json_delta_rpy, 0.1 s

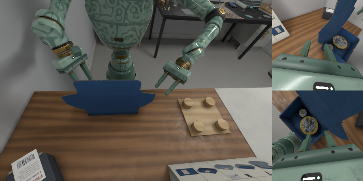R 536 -105 1009, 21 34 -91, 91 -41 6, 45. L 542 223 990, 61 -61 -51, -73 -68 -6, 45. Base. Camera 875 74 1395, -61 7 -79, 0 100 8

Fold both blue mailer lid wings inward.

{"right": {"position": {"x": 10.7, "y": -16.9, "z": 10.4}, "rotation": {"roll": 0.2, "pitch": 0.3, "yaw": 0.9}}, "left": {"position": {"x": 11.2, "y": -3.9, "z": 3.2}, "rotation": {"roll": 0.6, "pitch": 1.5, "yaw": -5.4}}}
